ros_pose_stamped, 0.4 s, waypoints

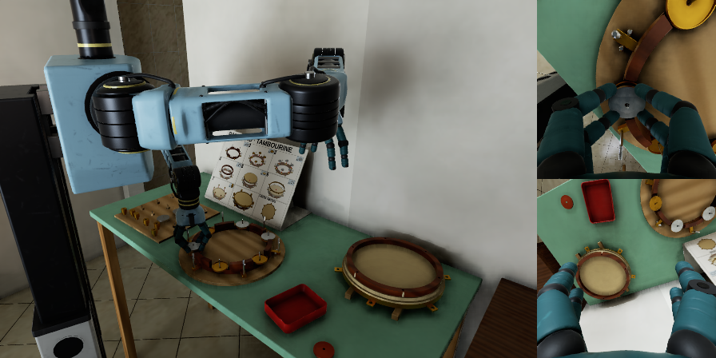R 522 -126 364, 0 0 -100, 0 100 0, 112, tips 19 -66 131, 19 66 131, -19 66 131, -19 -66 131. L 235 115 49, 0 -1 -100, 98 -18 0, 20, tips 18 17 129, 19 -19 130, -19 -16 130, -19 21 130. Base. Camera 8 -817 651, 43 82 -38, 89 -46 0
right_pose: {position: {x: 0.5218, y: -0.1263, z: 0.3637}, orientation: {x: 0.000, y: -1.000, z: 0.001, w: 0.001}}
right_gripper: {position: 0.1117}
right_thumb: {thumb_x: 0.0186, thumb_y: -0.0659, thumb_z: 0.1312}
right_index: {index_x: 0.0186, index_y: 0.0657, index_z: 0.1312}
right_middle: {middle_x: -0.0186, middle_y: 0.0657, middle_z: 0.1312}
right_ring: {ring_x: -0.0186, ring_y: -0.0657, ring_z: 0.1312}
left_pose: {position: {x: 0.2353, y: 0.1154, z: 0.0490}, orientation: {x: 0.767, y: 0.642, z: -0.003, w: 0.002}}
left_gripper: {position: 0.0195}
left_thumb: {thumb_x: 0.0185, thumb_y: 0.0165, thumb_z: 0.1294}
left_index: {index_x: 0.0186, index_y: -0.0192, index_z: 0.1302}
left_middle: {middle_x: -0.0186, middle_y: -0.0162, middle_z: 0.1297}
left_ring: {ring_x: -0.0186, ring_y: 0.0214, ring_z: 0.1302}
base: {forward: 0.0000, left: 0.0000, turn_left: 0.000}

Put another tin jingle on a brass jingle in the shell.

right_pose: {position: {x: 0.5218, y: -0.1263, z: 0.3636}, orientation: {x: 0.000, y: -1.000, z: 0.001, w: 0.001}}
left_pose: {position: {x: 0.2358, y: 0.1160, z: 0.0384}, orientation: {x: 0.767, y: 0.642, z: -0.003, w: 0.003}}
left_gripper: {position: 0.0044}
left_thumb: {thumb_x: 0.0187, thumb_y: 0.0130, thumb_z: 0.1283}
left_index: {index_x: 0.0196, index_y: -0.0052, index_z: 0.1252}
left_middle: {middle_x: -0.0181, middle_y: -0.0105, middle_z: 0.1276}
left_ring: {ring_x: -0.0176, ring_y: 0.0054, ring_z: 0.1251}
base: {forward: 0.0000, left: -0.0001, turn_left: 0.000}
